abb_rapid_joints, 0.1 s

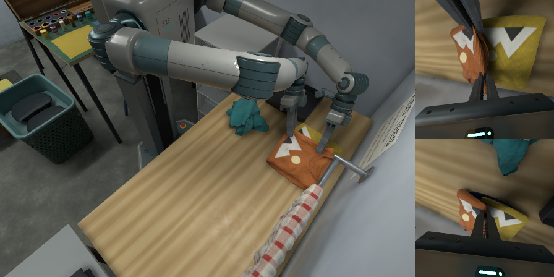R joints 97 -3 -118 87 -101 82 -80, 635 26 871, 32 -33 -89, 17 94 -29, 7. L joints 74 17 -76 64 87 -70 34, 758 7 873, 7 -42 -90, 17 90 -41, 8. Torso joints 707. Base. Camera 625 -614 1608, -30 49 -82, 86 51 0
T_ROB_R: MoveAbsJ [96.8,-3.0,-118.0,87.2,-101.3,81.6,-80.4], vmax, fine, tool0;
T_ROB_R: g_MoveTo 7.1;
T_ROB_L: MoveAbsJ [74.0,16.8,-76.3,64.2,87.2,-70.3,34.1], vmax, fine, tool0;
T_ROB_L: g_MoveTo 8.2;
Set_torso [706.6];
Set_base [0.0,0.0,0.0];

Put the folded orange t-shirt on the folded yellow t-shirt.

T_ROB_R: MoveAbsJ [98.4,-2.1,-116.5,88.1,-100.0,81.9,-81.1], vmax, fine, tool0;
T_ROB_R: g_MoveTo 4.6;
T_ROB_L: MoveAbsJ [75.3,16.8,-75.4,64.1,88.1,-72.1,34.9], vmax, fine, tool0;
T_ROB_L: g_MoveTo 5.2;
Set_base [0.0,0.1,0.0];
